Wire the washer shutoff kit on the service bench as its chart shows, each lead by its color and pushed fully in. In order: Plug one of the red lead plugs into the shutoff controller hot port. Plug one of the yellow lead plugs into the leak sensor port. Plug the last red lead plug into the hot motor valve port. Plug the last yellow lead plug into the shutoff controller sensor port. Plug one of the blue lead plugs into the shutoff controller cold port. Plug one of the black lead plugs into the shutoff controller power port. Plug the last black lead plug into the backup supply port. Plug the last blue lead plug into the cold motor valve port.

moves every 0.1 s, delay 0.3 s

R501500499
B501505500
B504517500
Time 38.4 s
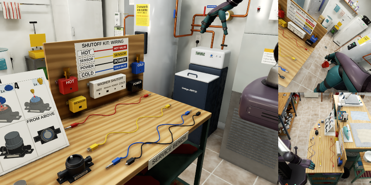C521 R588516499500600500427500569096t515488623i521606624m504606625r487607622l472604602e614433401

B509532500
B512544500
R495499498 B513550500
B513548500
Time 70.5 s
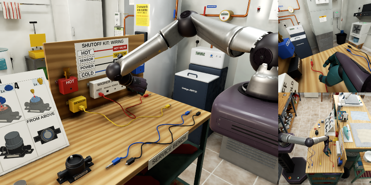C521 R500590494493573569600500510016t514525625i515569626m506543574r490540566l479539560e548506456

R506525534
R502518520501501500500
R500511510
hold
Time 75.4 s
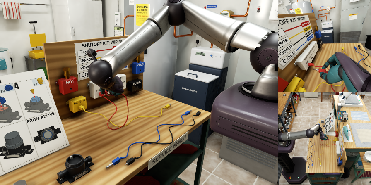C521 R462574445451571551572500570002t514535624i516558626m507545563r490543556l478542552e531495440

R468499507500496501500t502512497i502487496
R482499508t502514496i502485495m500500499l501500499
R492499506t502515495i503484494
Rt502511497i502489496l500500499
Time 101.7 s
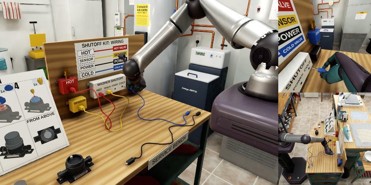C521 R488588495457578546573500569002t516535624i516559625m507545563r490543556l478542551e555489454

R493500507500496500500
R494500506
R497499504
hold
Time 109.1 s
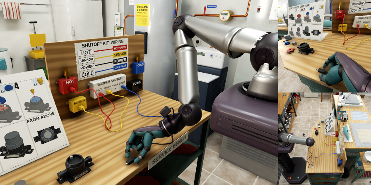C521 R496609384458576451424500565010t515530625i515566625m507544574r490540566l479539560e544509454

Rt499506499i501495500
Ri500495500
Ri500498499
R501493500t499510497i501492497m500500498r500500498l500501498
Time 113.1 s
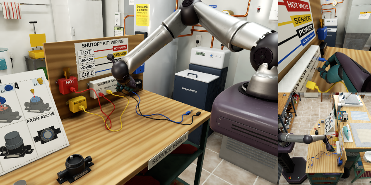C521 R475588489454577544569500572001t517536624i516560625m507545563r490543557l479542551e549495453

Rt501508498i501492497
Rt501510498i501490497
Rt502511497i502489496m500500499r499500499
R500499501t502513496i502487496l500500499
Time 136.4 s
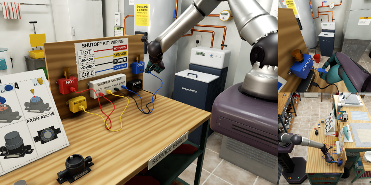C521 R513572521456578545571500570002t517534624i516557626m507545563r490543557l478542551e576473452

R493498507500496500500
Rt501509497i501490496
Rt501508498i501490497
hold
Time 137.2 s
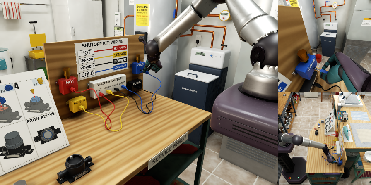C521 R510572524455578543569500573002t516534624i516557626m507545563r490543557l478542551e575475453

R499499499t503517494i503483493
R503499496500501501500e503500501
R506499493500502501500e505498500
R511499490500503500500e505497499
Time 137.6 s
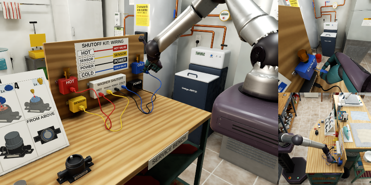C521 R510572525455578543569500573002t516534624i516557625m507545563r490543556l478542551e575475453

R512499488500503500500t501511497i502488496
R509499490t501507498i501493497
R506499494
hold
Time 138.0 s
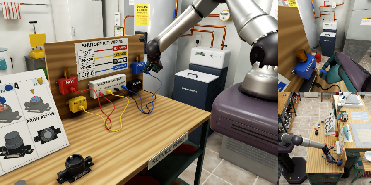C521 R511572523455578544570500572001t517534624i516557625m507545563r490543556l478542551e576474453

Ri501492498
hold
hold
hold
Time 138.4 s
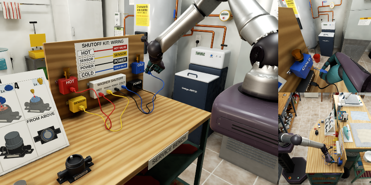C521 R513572521456578544571500570002t517534624i516557625m507545563r490543556l478542551e577473452

hold
R508503492
R516508486
R523517480501501500500
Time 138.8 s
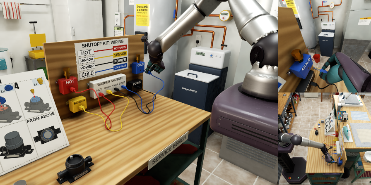C521 R514572521456578544571500570002t517534624i516557626m507545563r490543556l478542551e577473452

R527524478
R528530478501500501500
R527533479
R527536480e509519513
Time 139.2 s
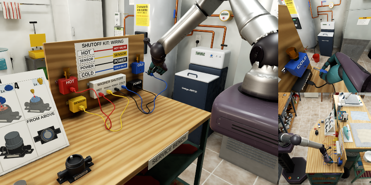C521 R518575518456578545571500570002t517534624i516557626m507545563r490543556l478542551e578472452

R525536481500500501500
R521534484
R516530487
R511525490t500507498r500500501
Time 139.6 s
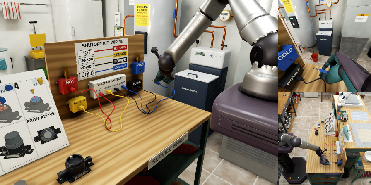C521 R526585511456577545571500570002t517534624i516557626m507545563r490543556l478542551e580476454

R509521491
R508519492
R508519492
R507519493
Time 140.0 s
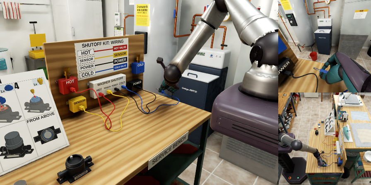C521 R532596507455577545571500570002t517534624i516557626m507545563r490543556l478542551e582483458

R507518493501500500500
R507518493
R507517493
R505512495
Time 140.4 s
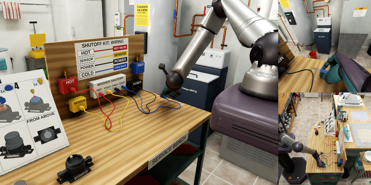C521 R535603504455577545571500570002t516534624i516557626m507545563r490543557l478542551e582488461

Rt500505499i501493498
R502502498t500502499i500498499
Rt500499500i500501500
Rt500497500i499504500
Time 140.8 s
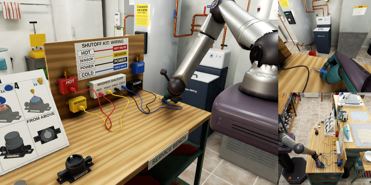C521 R537608502455577546571500570002t516534624i516557626m507545563r490543557l478542551e581493462

Rt500495500i499505500
Rt499491500i499510500m500500502r500500503l501498502
Rt499495500m500499507r500498506l500499503
Ri500505500m500499505r500499504l501498506
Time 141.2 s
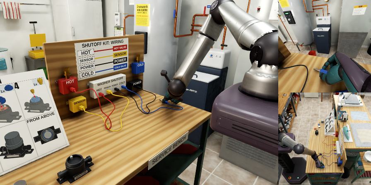C521 R537609502455577546572500570005t516532624i516559626m507545563r490543557l478542551e581494463

Ri500501500r500500503
Rm500499504r500500502l500500503
R500497499r500500502l500500502
R501490498r500500502l500500502
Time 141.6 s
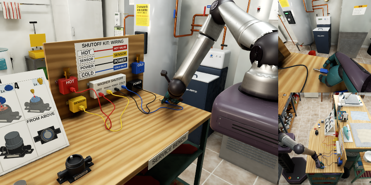C521 R537609502455577546572500570016t515525624i515569626m507544568r490541562l478540555e581494463

R502482495m500500502r500500502e507485495
R504480488r500499501
R506483482m499501502r500499501
R505489483
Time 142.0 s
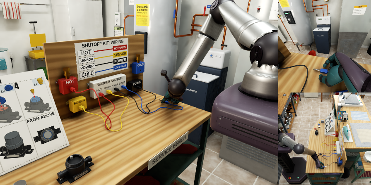C521 R537608502455577546572500570015t515525624i515569626m507542572r490542564l478539559e581493462

R504493488
hold
hold
hold
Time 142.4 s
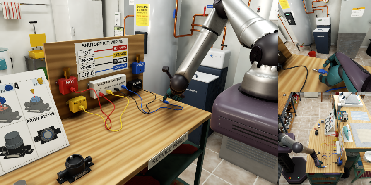C521 R538603498455577546572500570015t515525624i515569626m506543574r490541566l478539559e583488460

hold
R501503504500498500500
R501506509500496500500
R502511512500495501500
R502514511500495501500
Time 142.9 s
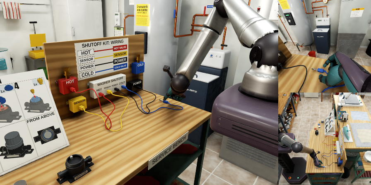C521 R539602496455577546572500570016t515525624i515569626m506543574r490541566l478539559e584487460

R501516507500496500500
R501516504t500505500i500494500
R501512501500499500500
R500507500t500505500i500493500
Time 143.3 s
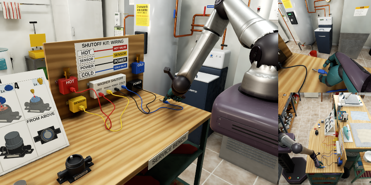C521 R539605500453576544568500573016t515525624i515569626m506543574r490541566l478539559e585490461

Rt500504500i501493500
Rt500504500i501493500
Rt500504500i501492499
Rt499505500i501493500
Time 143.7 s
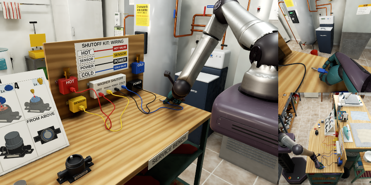C521 R539609501452576543567500575008t515530624i515563626m506543574r490541566l478539559e585493463

Rt499504499i500494498
Rt500510497i502489496m500500498r500500498l501500498
R500495499t500516494i503483492m501500497r500500497
R500485498t501519493i503484492l501500497
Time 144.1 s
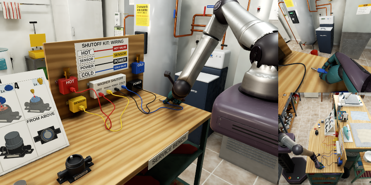C521 R539609501452576543567500575003t516533625i516557627m506543574r490541566l478539559e585493463

R497469500t501517494i502487493m500500497r500500497
R493454503500501500500t501509497i501491496m500500497r500500497l501500498e503460484
R487445509500502500500t500506498i501492497m500500497l500500498e500454479
R480442513499503499500m500500497r500500497l500500498e496454476
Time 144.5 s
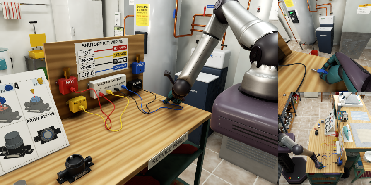C521 R539607501452577543567500575001t515534624i516556626m507543571r490541563l479539557e585490461

R473443519499503499500t501507498m500500497l500500498
R467446523499503500500m500500497r500501497l500501498
R463453527500503500500
R460461531500503500500m500501498l500501499
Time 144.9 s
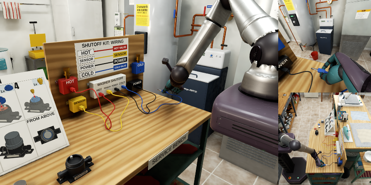C521 R535592503453577543568500573002t515533624i516557626m507544568r490540560l479539555e585478456

R461472531
R466483528t501508498m500501498r500501499l500501499
R476492521
R486496513
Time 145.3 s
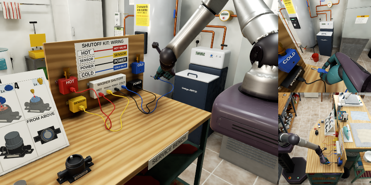C521 R524576512455577545571500571002t515533624i516557626m507544565r490541557l479540552e580469450

R493498506
hold
hold
hold
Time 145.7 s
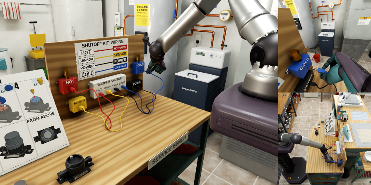C521 R514572520455578545571501570003t516533624i516557626m507545563r490542557l478541552e575471450

hold
R499500502500498499500
R496500504499496499500
R494499506
R494499506e501506504
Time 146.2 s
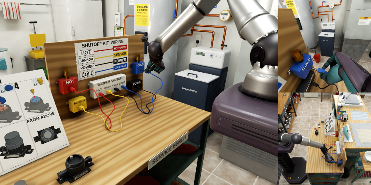C521 R513572521455577545571501570003t516533624i516557626m507545563r490542557l478541551e575472451

R493499506
R493500507
R494499506
hold
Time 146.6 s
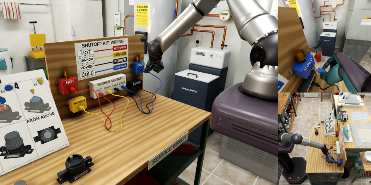C521 R512572523455578543569500573003t516533624i516557626m507545563r490542557l478541551e575472451

hold
Rt502510497i501491497r499501500
Rt503512497i502489497r499501499
Rt503513496i502487495
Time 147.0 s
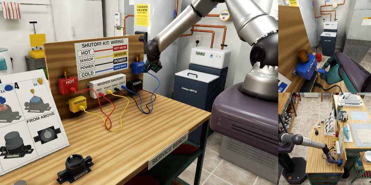C521 R510572525455578542569501573003t515533624i516557626m507545563r490542557l478541551e574474452

Rt503514495i503485494
Rt503515495i503483493
Rt504524490i505475488
R499499500t504530487i506470485
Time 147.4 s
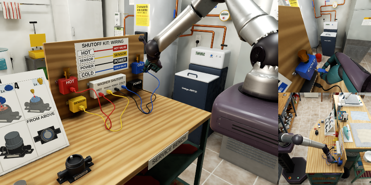C521 R510572525455578542569501573002t516534624i516557626m507545563r490543556l478542551e574474452

R497499500t504530486i506470484
R494499501
R491499503i506469484
R489499504
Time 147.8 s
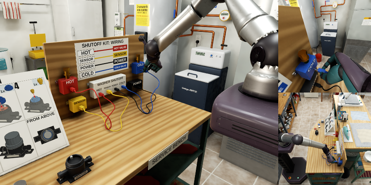C521 R510572525455578542569501573001t516534624i516556625m507545563r490543556l478542551e574474452

R488500505
R488499505500499500500
R487499506
R486499508
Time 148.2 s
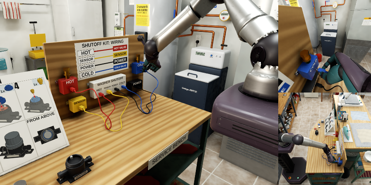C521 R508572526455578543569500572000t516536623i516557626m507545563r490543556l478542551e573475453

R487499507
R490499504
hold
hold
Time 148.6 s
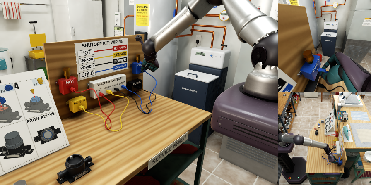C521 R506572527455579543569500572000t515536623i516557626m507545563r490543556l478542551e571477453

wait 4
R498499500
R503500498t504521491i505474488
R504500498t501508498i502491497
R503499498t499499500i500501500
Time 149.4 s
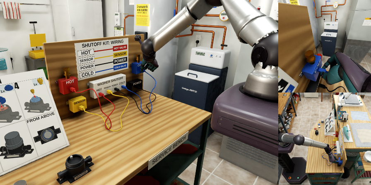C521 R505572528456579542569500572000t514536623i516558626m507545563r490543556l478542551e570477453

Rt499497500i499503500
R503498498t499496500i499505500
R503498498t500489500i499511499m500498503r500498503l500499502
R503496497t500492501i499509499m500499504r500498506l501498505
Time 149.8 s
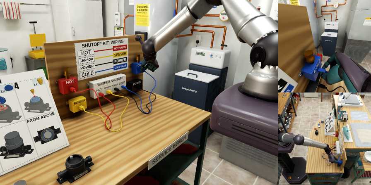C521 R506572528455578542569500573002t515535623i516559626m507545563r490543556l478542551e571477453

R506491494t501496501i500505500m500499508r500500505l500499504
R511484490r500500503
R518475483i500499500m500501504r500500502l500500502
R524469477m500500502r500500502
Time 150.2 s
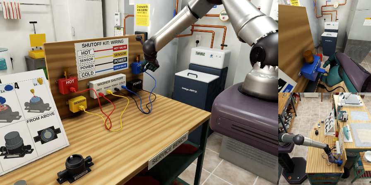C521 R506572527455578542568500573016t514525624i515569625m507544567r490541560l478540555e572475452

R528466473m500500502r500500502
R530466471i500499500r500500502l501500502
R531467470m499500502e525465470
R531469471r500500502
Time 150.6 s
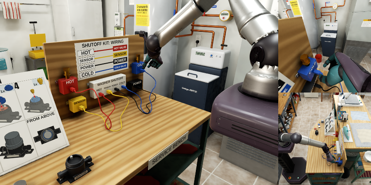C521 R512564522454578542568500573015t515526624i515569626m507543572r490541563l478540557e578465446

R527474474r500499501l500499501
R521480480
R513488487
hold
